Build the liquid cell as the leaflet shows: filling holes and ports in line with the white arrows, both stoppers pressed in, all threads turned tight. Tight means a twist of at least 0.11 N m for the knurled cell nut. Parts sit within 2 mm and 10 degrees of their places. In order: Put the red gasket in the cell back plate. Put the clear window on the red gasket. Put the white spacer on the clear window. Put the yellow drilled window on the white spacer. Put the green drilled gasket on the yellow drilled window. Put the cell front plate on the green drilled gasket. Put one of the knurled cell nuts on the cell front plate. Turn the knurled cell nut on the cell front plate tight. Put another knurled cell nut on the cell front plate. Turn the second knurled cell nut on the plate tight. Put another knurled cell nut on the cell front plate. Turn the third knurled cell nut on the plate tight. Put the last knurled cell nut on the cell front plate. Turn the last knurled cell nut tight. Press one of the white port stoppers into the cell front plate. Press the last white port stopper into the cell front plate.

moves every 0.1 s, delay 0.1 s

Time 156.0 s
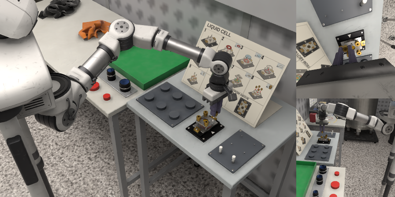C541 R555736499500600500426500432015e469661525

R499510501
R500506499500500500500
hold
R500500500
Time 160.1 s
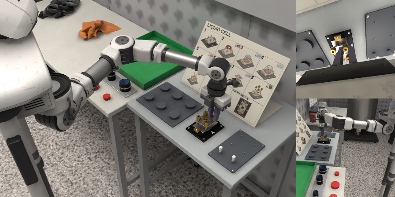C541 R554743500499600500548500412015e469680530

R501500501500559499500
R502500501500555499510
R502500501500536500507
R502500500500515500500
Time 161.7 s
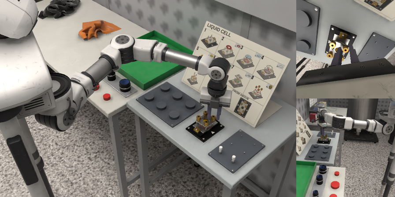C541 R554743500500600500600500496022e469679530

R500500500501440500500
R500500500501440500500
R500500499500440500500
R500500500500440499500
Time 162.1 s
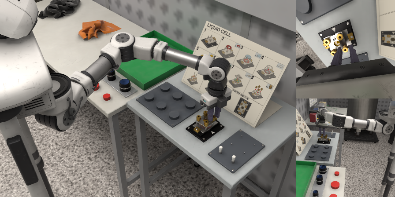C541 R554743500500600500562500579022e469676529

R500500500500440499500
R499500500500440500500
R500500500500440500500
R500500500500440500500
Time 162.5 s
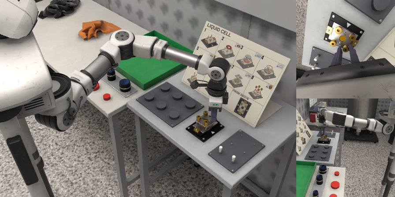C541 R554743500500600500494500600022e469673529

R500500500500440500500
R500500500500440500500
R500500500501440500500
R500500500500440500500e500493498
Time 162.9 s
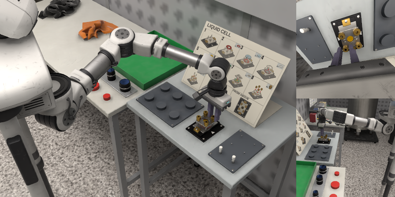C541 R554743500500600500422500562022e469670528

R500500500500440500500
R500500501500443500486
R500500500500463500500
R500500500500485500500
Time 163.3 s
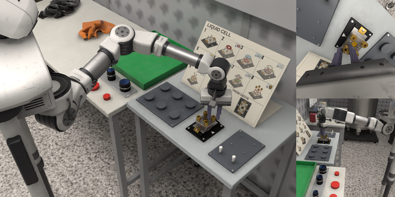C541 R554743500500600500400500495022e469667527

hold
R500500500
hold
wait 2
R500500500500523500500
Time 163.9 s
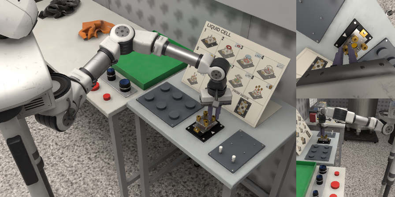C541 R554743500500600500400500493016e469667527

R500500500500546500500
R500500500500559500500
R500500500500560500500
R500500500500560500500
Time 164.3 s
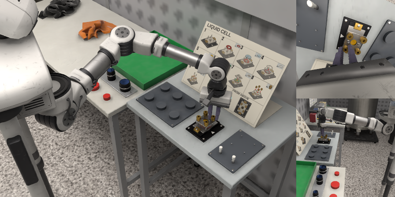C541 R554743500500600500414500551016e469670528

R500500500500560500500
R500500500500560500500
R500499500500560500500
R500499500500560500500
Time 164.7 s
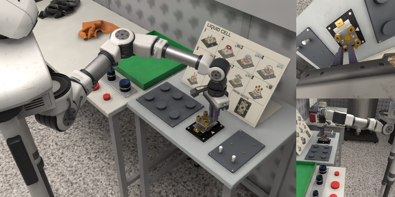C541 R554743500500600500480500598016e469673529

R500499500500560500500
R500499500500560501500
R500499500500560501500
R500499501500560500500
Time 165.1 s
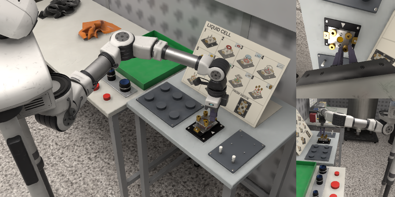C541 R554743500500600500559500581016e469676529

R500499501499560500500
R500499501499560500500
R500499501500560500500
R501499501500560500500
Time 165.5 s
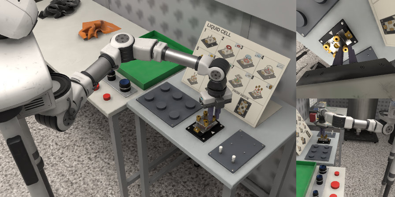C541 R554743500500600499600500510016e468678530

R501499501500560500500
R501499501501560500500
R501499501501560500500
R501499501500560500500
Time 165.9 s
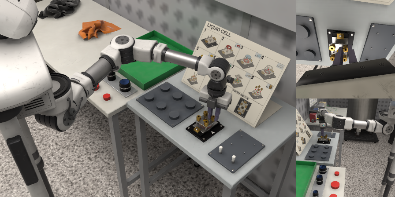C541 R554743500500600500574500433016e468680530

R501499501500560500500
R501499501500560500500
R501499501500556499510
R501499501500537499507
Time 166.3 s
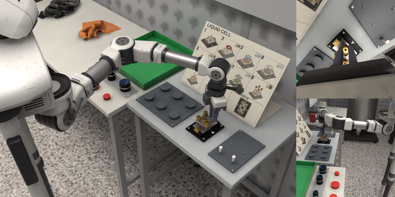C541 R554743500499600500500500400016e468682530

hold
R501499500500503500500
hold
hold
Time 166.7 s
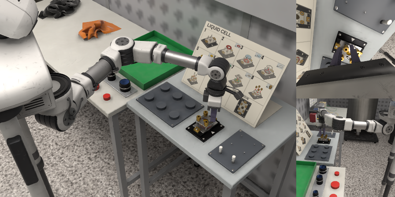C541 R554743500500600500477500403022e469682530

R500500500500496500500
R500500500500477500500
R500500500500455500500
R500500500500442500500
